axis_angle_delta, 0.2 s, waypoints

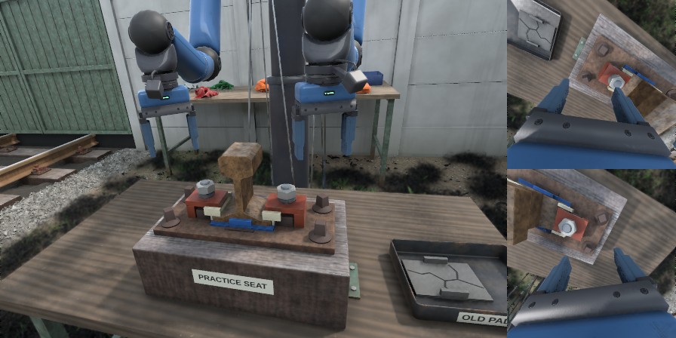R 560 -143 296, 0 1 -100, 58 -82 0, 80. L 556 170 296, 0 0 -100, 34 -94 0, 80. Base. Camera 1072 192 486, -87 -27 -40, -27 96 -7

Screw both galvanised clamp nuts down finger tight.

right position: -0.9 -4.1 -1.5; rotation: -1.00 0.05 0.01 0.2
left position: -1.1 4.1 -1.5; rotation: 0.00 0.00 1.00 4.0
base: 0.0 0.0 0.0
